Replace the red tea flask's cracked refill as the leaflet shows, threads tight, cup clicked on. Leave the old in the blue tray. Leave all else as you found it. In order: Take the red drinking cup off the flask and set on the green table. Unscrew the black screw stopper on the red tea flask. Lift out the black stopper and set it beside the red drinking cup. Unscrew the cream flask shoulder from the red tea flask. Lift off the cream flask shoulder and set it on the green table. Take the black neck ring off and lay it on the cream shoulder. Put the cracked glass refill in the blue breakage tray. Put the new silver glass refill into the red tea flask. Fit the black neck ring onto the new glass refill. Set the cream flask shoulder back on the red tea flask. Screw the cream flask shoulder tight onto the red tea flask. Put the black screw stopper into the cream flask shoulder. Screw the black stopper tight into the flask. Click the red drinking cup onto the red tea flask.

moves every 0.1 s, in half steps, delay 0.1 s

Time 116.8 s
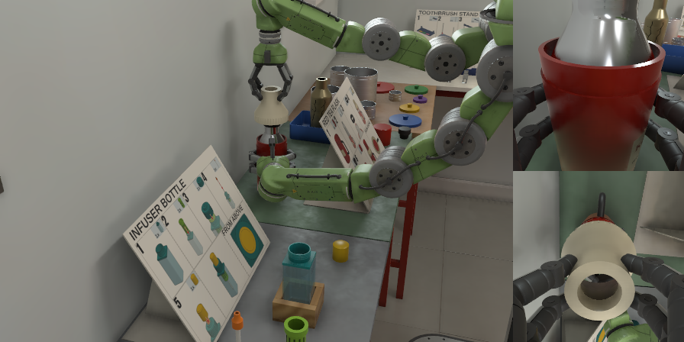C526 R509630630500600500598500480038t519474645i518528646m482528646r482474646e582589619 L508678628499518598600500501084t518551647i518451646m482451646r482550646e577645535

R503558500e504536499
R503554500
R503544500
R504532499
R504522499
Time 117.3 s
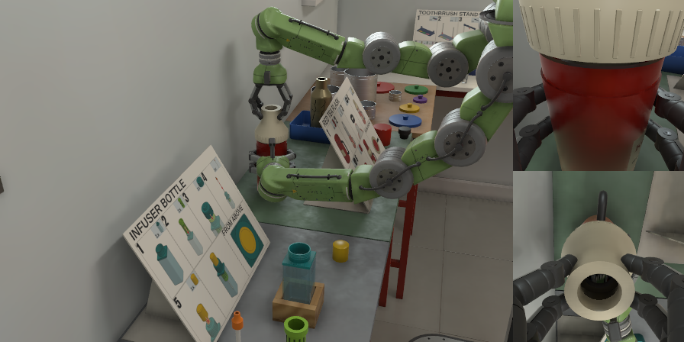C526 R508644630501600500598499480038t519474645i518528646m482528646r482474646e583598618 L508678628499518598600500501084t518551647i518451646m482451646r482550646e577645535

R503512498
R502506499
R504504499
R504504499i501449469m501449470r501550471
Ri501449469m501450470r501550471
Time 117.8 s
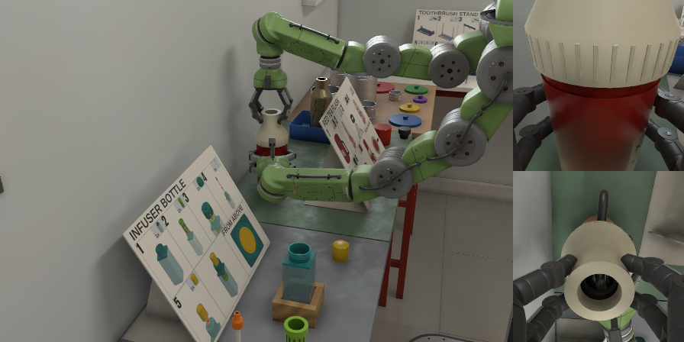C526 R509646630500600500598500480038t519474645i518528646m482528646r482473646e583601618 L509678628499518598600500501084t518551647i518451646m482451646r482550646e577645535

R503504500500498500500i501449469m501450470r501550471
Ri501449469m501450470r501550471
R504504499500500500500i501449469m501450470r501550471
Ri501449469m501450470r501550471
Ri501449469m501450470r501550471
R503504500500502500500i501449469m501450470r501550471
R503504500500518500500i501449469m501450470r501550471
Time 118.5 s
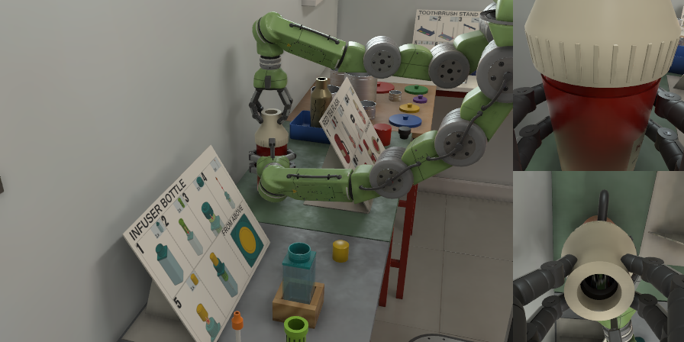C526 R508646630500600500598500480038t519474645i518528646m482528646r482473646e583601618 L508678628499518598600500501084t518551647i518451646m482451646r482550646e577645535

R504504499500538500500i501449469m501450470r501550471
R504504499500566500500i501449469m501450470r501550471
R503504500500592500500i501449469m501450470r501550471
R503504500500604500500i501449469m501450470r501550471
R504504499500608500500i501449469m501450470r501550471
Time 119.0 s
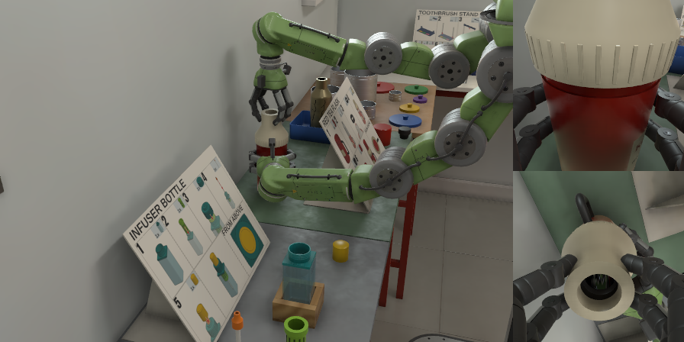C526 R508646630500600500573500432038t519474645i518528646m482528646r482473646e584598618 L508678628499518598600500501084t518551647i518451646m482451646r482550646e577645535

R504504499500610500500i501449469m501450470r501550471e500494500
R504504499500610500500i501449469m501450470r502550471e500504503
R504504499500608500500i501449469m502450470r502550471e498502501
R504504499499608498500i502449469m502450470r502550471e500502503
R504504499499610498500i502449469m502450470r502550471e498502501
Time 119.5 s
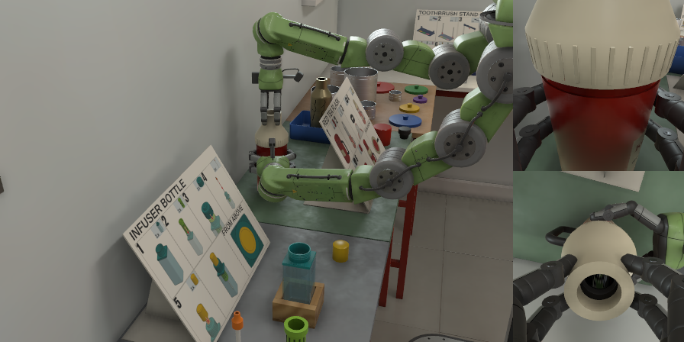C526 R509647630500600500484500401038t519474645i518528646m482528646r482473646e584596618 L508678628499518598600500501084t518551647i518451646m482451646r482550646e577646535

R504504499500610500500i502449469m502450470r502550471e500504500
R504504499500608500500i502449469m502450470r502550471e502504499
R504504499500608500500i502449469m502450470r502550471e500500500
R504504499500610500500i502449469m502450470r502550471e500502500
R503504498500610500500i502449469m502450470r502550471e500502500
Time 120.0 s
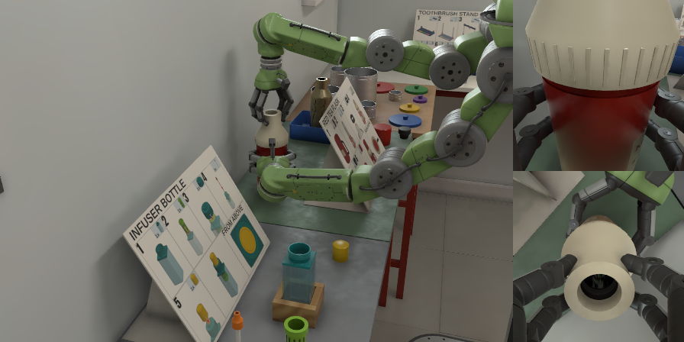C526 R509647630500600500409500459038t519474645i518528646m482528646r482473646e585596618 L508678628499518598600500501084t518551647i518451646m482451646r482550646e577646535

R503504498500610500500i502449469m502450470r502550471e500504500
R503504498500608500500i502449469m502450470r502550471e500504500
R503504498500608500500i502449469m502450470r502550471e500502500
R503504498500610500500i502449469m502450470r502550471e498504501
R503504498498608501500i502449469m502450470r502550471e498502501
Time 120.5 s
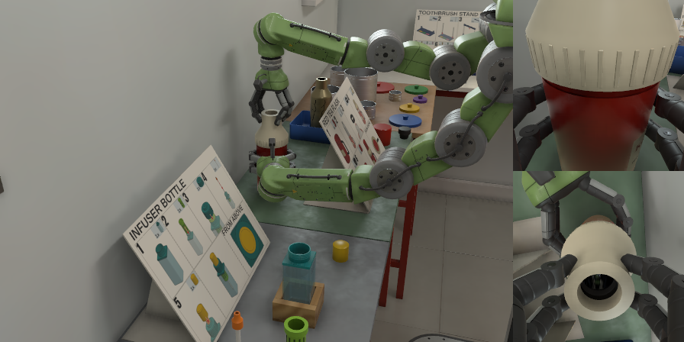C526 R509647630500600500416499554038t519474645i518528646m482528646r482473646e585596618 L508678628499518598600500501084t518551647i518451646m482451646r482550646e577646535

R502504499500602500500i502449469m502450470r502550471e498502501
R503504500500580500500i502449469m502450470r502550471
R503504498500556500500i502449469m502450470r502550471
R503504500500530500500i502449469m502450470r502550471
Ri502449469m502450470r502549471
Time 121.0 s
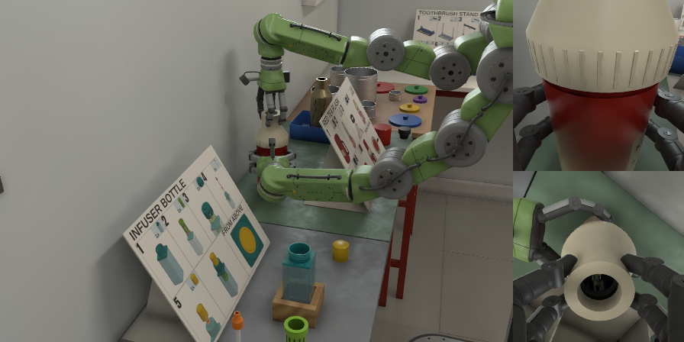C526 R509647630499600500473499596038t519474645i518528646m482528646r482473646e585596618 L508678628499518598600500501084t518551647i518451646m482451646r482550646e577646535

Ri502449469m502450470r502550471
Ri502449469m502450470r502550471
R503498500i502449469m502450470r502550471
Ri502449469m502450470r502550471
Ri502449469m502450470r502550471
Ri502449469m502450470r502550471
R503500500t499531486i502455476m502455477r502544478
R503502500500504500500t499514496i501479494m501479494r501520494
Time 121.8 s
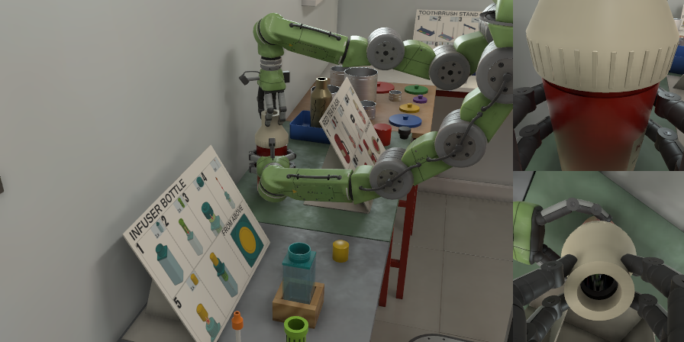C526 R509647630500600500474500597038t519474645i518528646m482528646r482473646e585595618 L508678628499518598600500501084t518551647i518451646m482451646r482550646e577646535

R504504499500508500500t500499500i500500501m500500501r500500501
Rt500499500i500501500m500501500r500499500e496508501
Rt500499500i500501500m500501500r500499500
Rt500499500i500501500m500501500r500499500
Rt500496500i500503500m500503500r500496500
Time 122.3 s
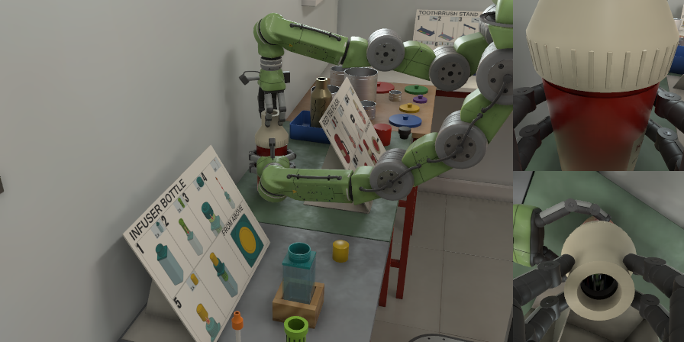C526 R509647630499600500478499597044t520471646i518531646m482531646r482471646e585596618 L508678628499518598600500501084t518551647i518451646m482451646r482550646e577646535

R503504500500480500500t499492500i500506500m500507500r500492500e494512502 Le497496502
R502502499500456500500t499492501i500507500m500507500
R502498499500424500500t499496501i500504500m500504500r500496500
R502496499500400500500i500501500m500501500
R503498500500386500500m500499500
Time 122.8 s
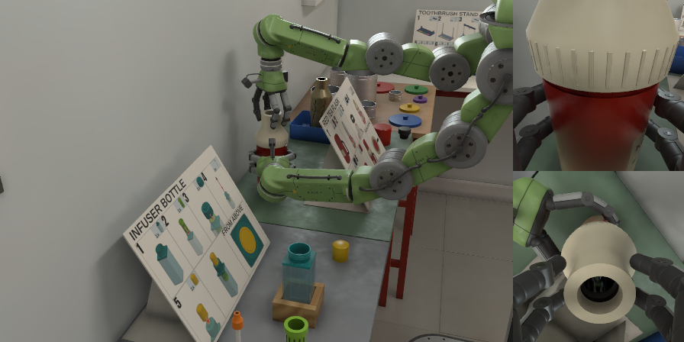C526 R509648630500600500440500580058t518463647i518537646m482537646r482464646e584598618 L508678628499518598600500501084t518551647i518451646m482451646r482550646e577646535

R503498500500382500500
R503498500500382500500
R503498500500384500500e491520504 Le497496502
R503498500500384500500
R504500499500382500500
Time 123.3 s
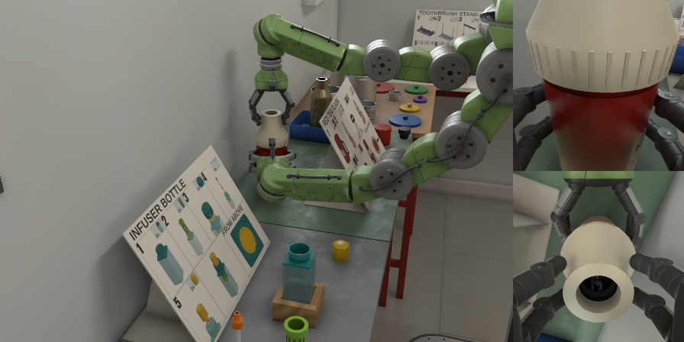C526 R509647630499600500401499486058t518463647i518537646m482537646r482464646e583603618 L508678628499518598600500501084t518551647i518451646m482451646r482550646e577646535

R504498499500382500500
R503498500500382500500
R503498500500382500500
R503498500502384499500
R503498500502382499500
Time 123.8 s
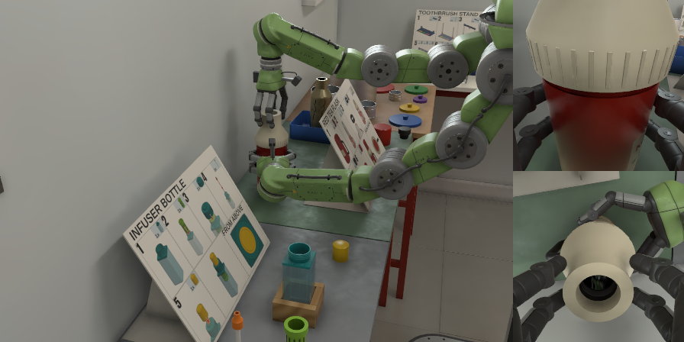C526 R509647630500600500467500406058t518463647i518537646m482537646r482464646e582607619 L508678628499518598600500501084t518551647i518451646m482451646r482550646e577646535

R503498498500382500500e496500501
R504500499500382500500
R504498499500384500500e497498502
R504498499500382500500 Le496500501
R503496500500384500500e500492500 Le497504502
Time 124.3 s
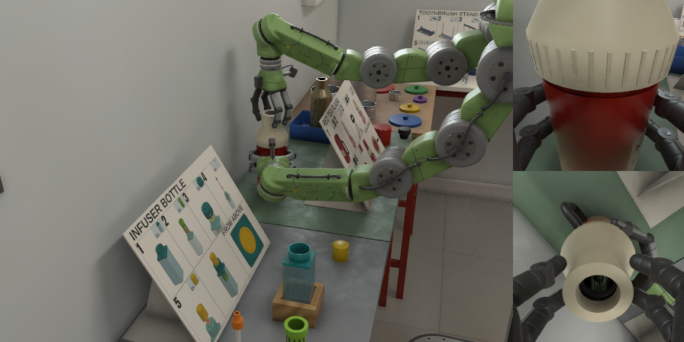C526 R509647630501600500568500426058t518463647i518537646m482537646r482464646e581608619 L508678628499518598600500501084t518551647i518451646m482451646r482550646e577645535

R503498500500402500500
R503496500500426500500
R504500499500456500500
hold
hold
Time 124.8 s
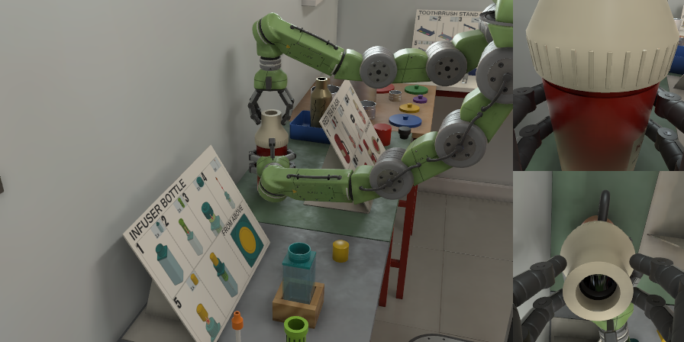C526 R509647630501600500599499486058t518463647i518537646m482537646r482464646e581608619 L508678628499518598600500501084t518551647i518451646m482451646r482550646e577646535

R503498500501496502500t500502500i500498500m500499500r500501500
R503498500501494502500t500507500i500493500m500493500r500507500
R503498500500496500500t500512500i500488500m500488500r500512500
R503498500498500501500t500511500i500489500m500488500r500511500
R503498500498518501500t500509497i500487497m500487497r500513497e501488502 Le497500502
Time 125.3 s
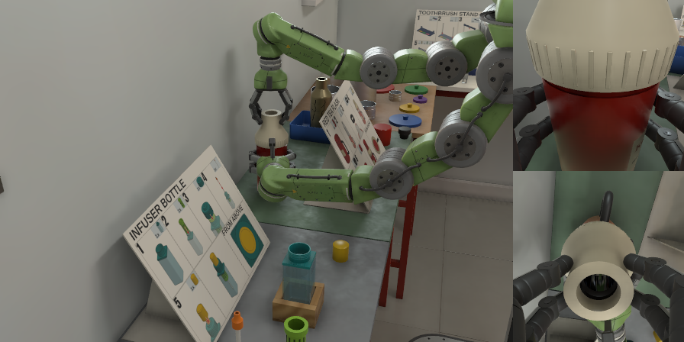C526 R509647630500600500599500489044t518470647i518530647m482531647r482470647e581608618 L508678628499518598600500501084t518551647i518451646m482451646r482550646e577646535

R504500499500538500500t500523491i500467487m500467487r500532487
R504500499500566500500t500536482i500451472m500450472r500548473
R503498500500590500500t500537481i500450470m500449470r500550470
R503498500500604500500t499536482i500451471m500450471r500549471
R504496499500608500500
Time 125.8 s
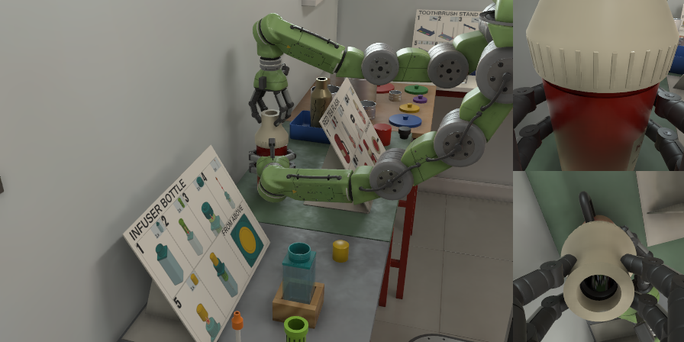C526 R509647630500600500579500438038t519474645i518528646m482528646r482473646e582605618 L508678628499518598600500501084t518551647i518451646m482451646r482550646e577646535

R504496499500608500500r500548472
R503496500500608500500
R503496500500606500500
R504496499500606500500e498484501
R504496499500608500500
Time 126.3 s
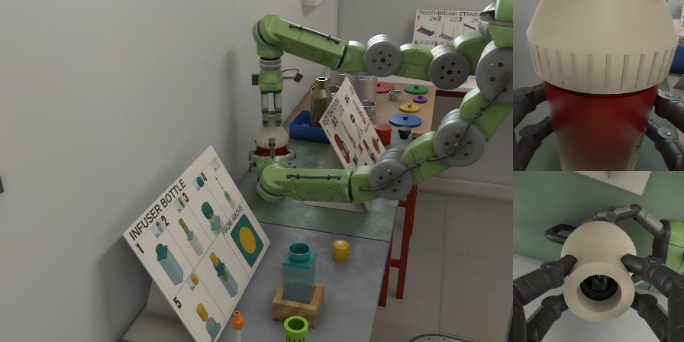C526 R509647630500600500492500400038t519474645i518528646m482528646r482473645e584600618 L508678628499518598600500501084t518551647i518451646m482451646r482550646e577646535

R504496499500608500500
R504496499500608500500e497484500
R503496500502608499500e496492501
R502496499500606500500e494496502
R504496499500608500500e496498501
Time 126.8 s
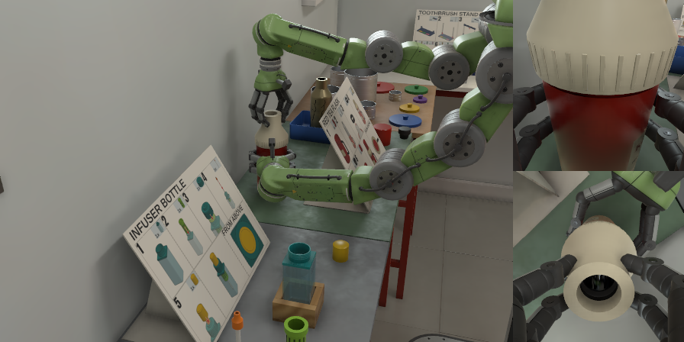C526 R509648630500600500412500453038t519474645i518528646m482528646r482473646e584597618 L508678628499518598600500501084t518551647i518451646m482451646r482550646e577646535

R504496499500608500500
R504496499500608500500e497494502
R504496499500608500500e494500502 Le494494502
R503496500500606500500e494500502
R503496500500606500500e496498501
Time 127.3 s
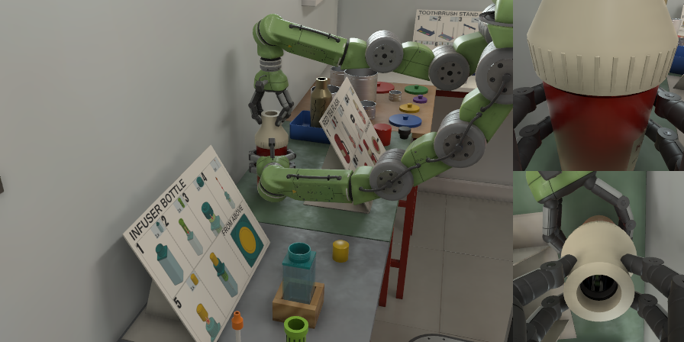C526 R509648630500600500412500548038t519474645i518528646m482528646r482473646e585597618 L508678628499518598600500501084t518551647i518451646m482451646r482550646e577646535

R504496499500600500500e495498503
R504496499500580500500
R504496499500554500500e497500500
R504496499500528500500 Le494496502
hold
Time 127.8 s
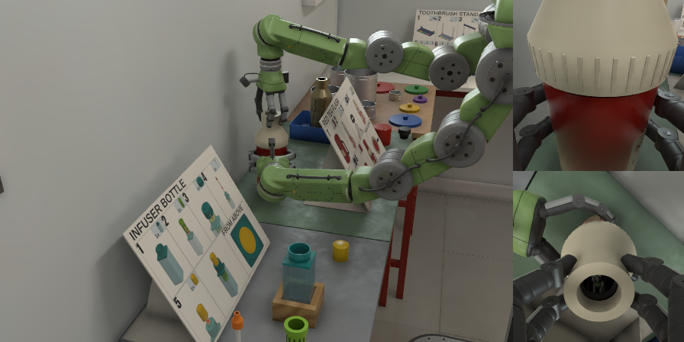C526 R509648630500600500465500594038t519474645i518528646m482528646r482473645e585597618 L508678628499518598600500501084t518551647i518451646m482451646r482550646e577646535

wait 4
R504494499
hold
hold
R504494499500504500500t499518494i501472490m501472490r501528490
R504494499500508500500t500500501i500499500m500499500r500501500
